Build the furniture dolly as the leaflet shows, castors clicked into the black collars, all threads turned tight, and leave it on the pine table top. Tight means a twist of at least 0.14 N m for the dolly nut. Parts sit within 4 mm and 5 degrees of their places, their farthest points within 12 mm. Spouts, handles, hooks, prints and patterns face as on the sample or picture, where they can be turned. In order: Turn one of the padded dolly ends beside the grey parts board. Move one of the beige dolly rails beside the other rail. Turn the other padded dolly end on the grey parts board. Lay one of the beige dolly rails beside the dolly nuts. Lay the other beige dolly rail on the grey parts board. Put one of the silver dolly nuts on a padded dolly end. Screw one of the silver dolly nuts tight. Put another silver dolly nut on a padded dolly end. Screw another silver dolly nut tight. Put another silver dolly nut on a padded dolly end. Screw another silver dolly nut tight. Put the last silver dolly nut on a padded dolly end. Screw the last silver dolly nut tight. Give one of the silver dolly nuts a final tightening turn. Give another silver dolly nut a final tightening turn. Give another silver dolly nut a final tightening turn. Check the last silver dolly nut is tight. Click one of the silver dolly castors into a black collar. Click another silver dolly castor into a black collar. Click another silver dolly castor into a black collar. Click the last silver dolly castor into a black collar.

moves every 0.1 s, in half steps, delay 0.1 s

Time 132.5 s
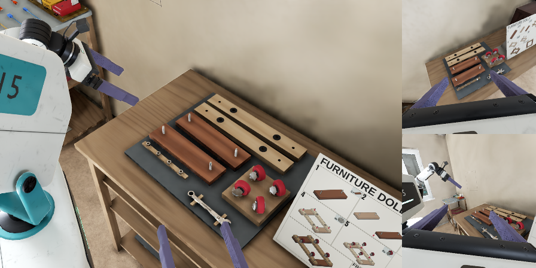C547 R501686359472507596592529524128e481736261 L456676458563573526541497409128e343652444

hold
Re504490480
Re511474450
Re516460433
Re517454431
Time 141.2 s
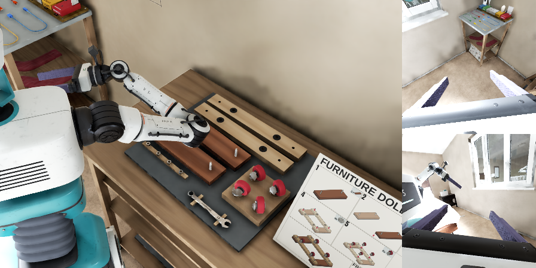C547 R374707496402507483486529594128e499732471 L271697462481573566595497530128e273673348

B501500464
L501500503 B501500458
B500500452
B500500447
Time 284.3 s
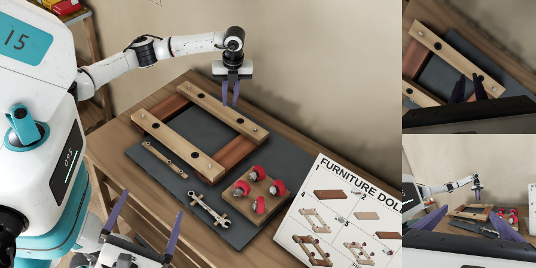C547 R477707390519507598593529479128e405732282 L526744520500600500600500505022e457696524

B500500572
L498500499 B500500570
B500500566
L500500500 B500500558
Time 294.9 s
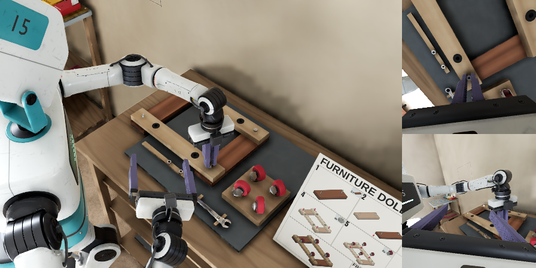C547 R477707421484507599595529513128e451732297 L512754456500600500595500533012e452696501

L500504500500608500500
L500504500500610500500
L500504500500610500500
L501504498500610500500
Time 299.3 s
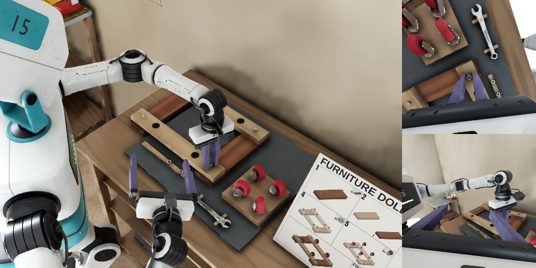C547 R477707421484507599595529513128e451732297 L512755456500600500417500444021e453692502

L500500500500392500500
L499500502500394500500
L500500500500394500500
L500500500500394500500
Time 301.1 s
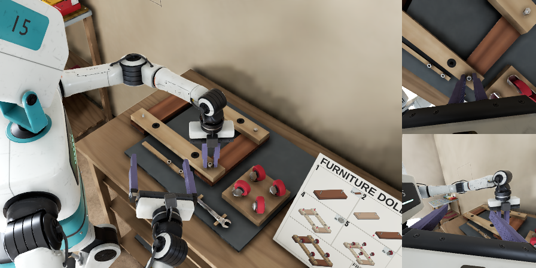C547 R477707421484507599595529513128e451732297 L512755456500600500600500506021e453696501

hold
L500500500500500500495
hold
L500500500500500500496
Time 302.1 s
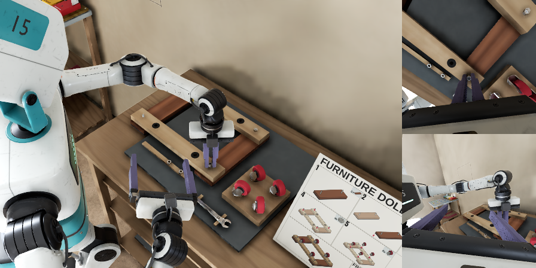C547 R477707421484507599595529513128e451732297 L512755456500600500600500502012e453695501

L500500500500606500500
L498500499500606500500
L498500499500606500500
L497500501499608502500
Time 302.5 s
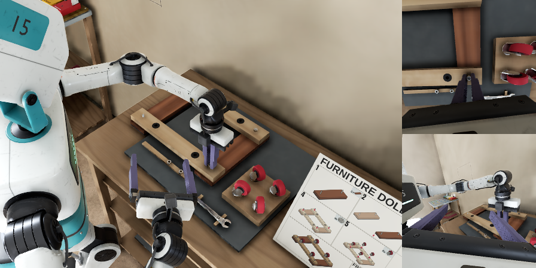C547 R477707421484507599595530513128e451732297 L512755456501600500572499430012e453695502

L497500501499608502500
L497500501502606501500
L497500501502606501500
L497500503502608501500
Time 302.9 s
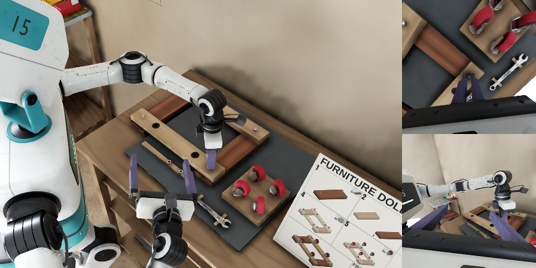C547 R477707421484507599595530513128e451732297 L512755456501600500499500400012e453694502

L497500503499608502500
L497500503501606503500
L498500504502606501500
L498500504502606501500
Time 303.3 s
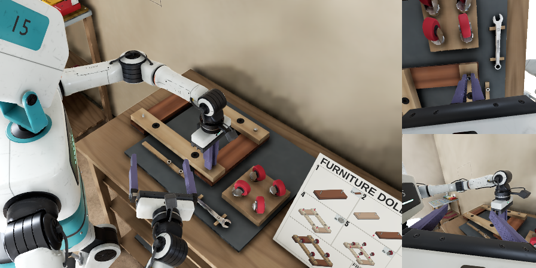C547 R477707421484507599595530513128e451732297 L512755456501600500427500432012e453693502

L498500504502606501500
L498500504502608501500
L499500506501608503500
L500500504501606503500
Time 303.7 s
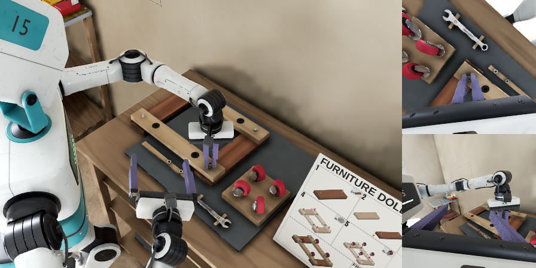C547 R477707421484507599595529513128e451732297 L512755456501600500400501506012e452692502

L500500504502606501500
L500500504500606500500
L500500504500606500500
L502500505503606499500
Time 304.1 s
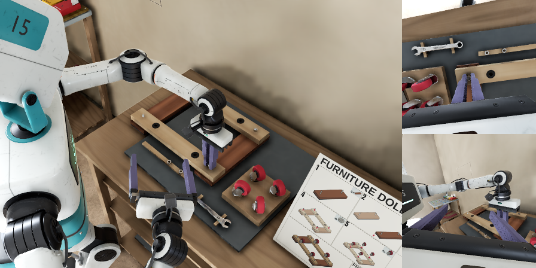C547 R477707421484507599595529513128e451732297 L512755456500600499435501576012e452692502

L502500505503606499500
L503500503500608500500
L503500503500608500500
L503500503501598498510
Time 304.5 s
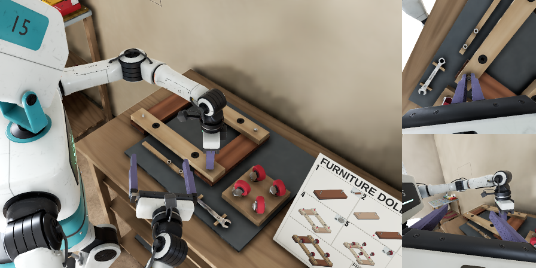C547 R477707421484507599595529513128e451732297 L512755456500600499510501599012e452692502

L501500503501562498509
hold
L502500501
hold
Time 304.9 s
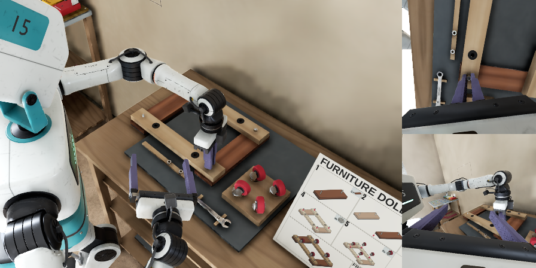C547 R477707421484507599595529513128e451732297 L512755456500600500546500589018e452691502

hold
L500500500500492500500
L500500500500456500500
L500500500500416500500
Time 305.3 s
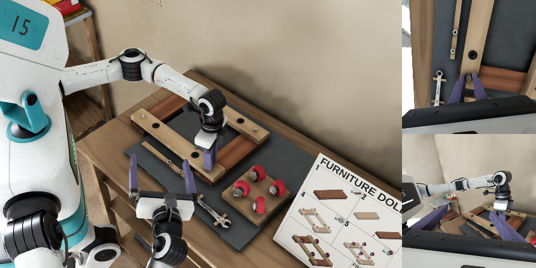C547 R477707421484507599595529513128e451732297 L512755456500600500540500592021e452691502

L500500500500396500500
L500500500499394502500
L500500500499394502500
L500500500500394500500
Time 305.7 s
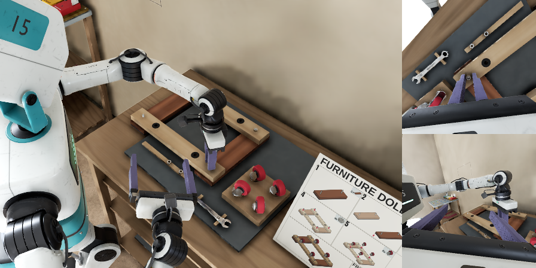C547 R477707421484507599595529513128e451732297 L512755456500600500466500594021e452692502

L500500500500392500500
L500500500500392500500
L500500500500394500500
L498500499500394500500
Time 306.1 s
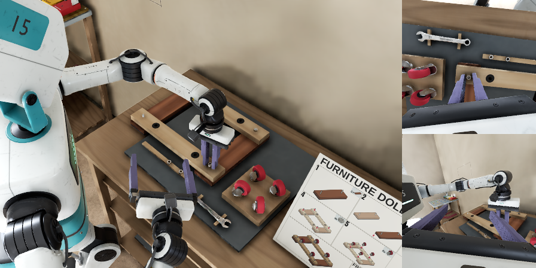C547 R477707421484507599595529513128e451732297 L512755456500600500408500540021e453692502

L500500500500394500500
L500500500500392500500
L500500500500392500500
L500500500500394500500e501510498
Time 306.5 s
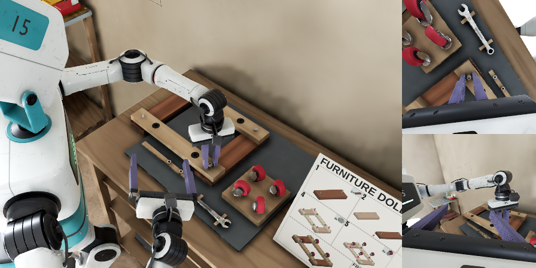C547 R477707421484507599595529513128e451732297 L512755456500600500408500461021e453692502

L500500500500394500500
L500500500500394500500
L500500500500394500500
L500500500500392500500
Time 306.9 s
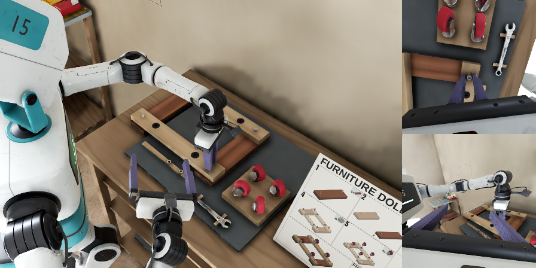C547 R477707421484507599595529513128e451732297 L512755456500600500463500407021e453694502

L500500500500392500500
L500500500500394500500
L500500500500394500500
L500500500500394500500
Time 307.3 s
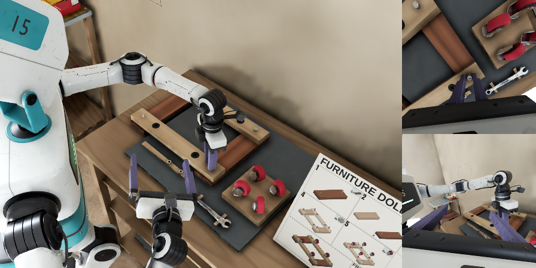C547 R477707421484507599595530513128e451732297 L512755456500600500542500409021e453694502

L500500500500392500500
L500500500500392500500
L500500500500394500500
L500500500500402500500
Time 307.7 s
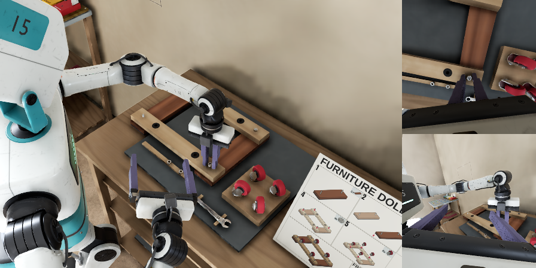C547 R477707421484507599595530513128e451732297 L512755456500600500595500468021e452695502

L500500500500438500500
hold
L500500500500496500500
L500500500500500500495
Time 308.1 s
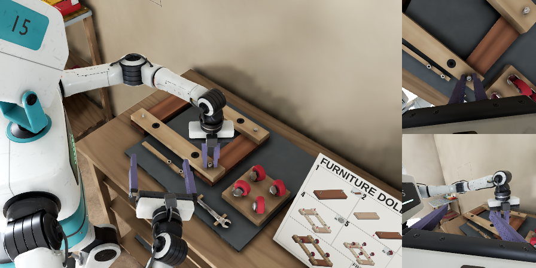C547 R477707421484507599595529513128e451732297 L512755456500600500600500505021e452696502

hold
hold
hold
L500500500500500500495
hold
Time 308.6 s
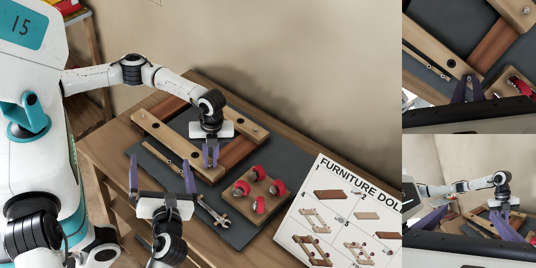C547 R477707421484507599595529513128e451732297 L512755456500600500600500505016e452696502

L500500500500500500496
hold
hold
hold
L500500500500544500500
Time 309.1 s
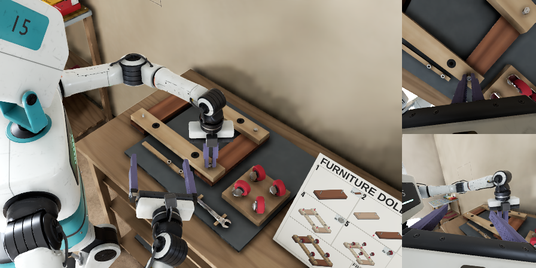C547 R477707421484507599595529513128e451732297 L512755456500600500600500505012e452696502

L500500500500590500500
L498500499502606501500
L498500499502606501500
L498500499499606502500
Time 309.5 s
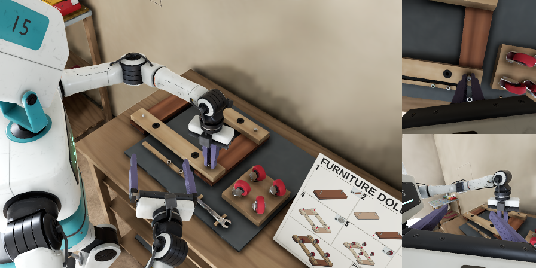C547 R477707421484507599595530513128e451732297 L512755456501600500584499445012e452695502

L498500499499606502500
L497500501501608503500
L497500501502608501500
L497500501500606500500
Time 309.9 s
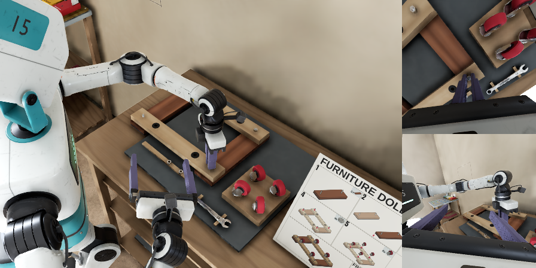C547 R477707421484507599595530513128e451732297 L513755456501600500518500402012e453694502

L497500503499606502500
L497500503501606503500
L497500503502606501500
L497500503502608501500
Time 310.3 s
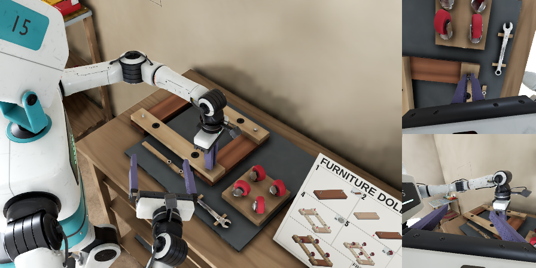C547 R477707421484507599595530513128e451732297 L512755456501600499442500418012e453693502

L498500506502608501500
L498500506502606501500
L498500506502606501500
L499500506502606501500
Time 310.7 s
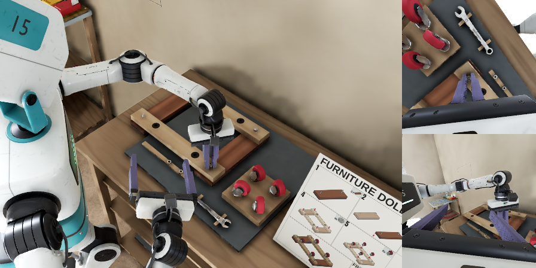C547 R477707421484507599595529513128e451732297 L512755455501600499401501486012e452693502

L499500506502606501500
L499500506502606501500
L502500505502606501500
L502500505502606501500
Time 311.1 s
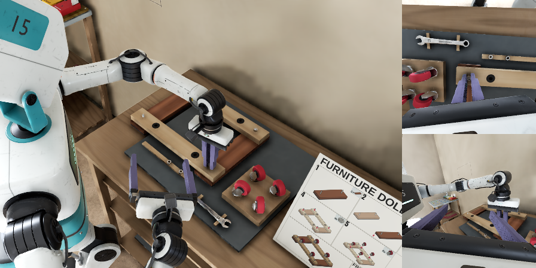C547 R477707421484507599595529513128e451732297 L512755456500600499421501562012e452692502

L502500505502606501500
L502500505503606499500
L503500503501606498500
L503500503500606500500
